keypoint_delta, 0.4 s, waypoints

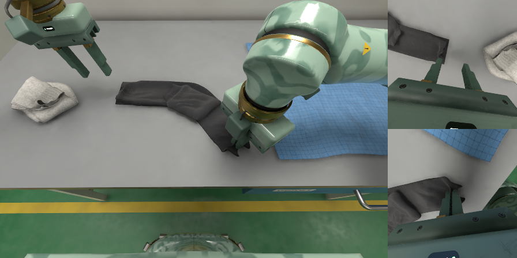R 98 314 150, -1 100 -1, 55 0 -83, 2. L -231 252 303, 11 99 1, -99 11 1, 47. Base. Head 0 60. Camera 473, 0 87 50, 100 0 0

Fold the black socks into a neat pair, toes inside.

R498492503497500502503500494 L500500500500500502500500502 B500500500 E500499
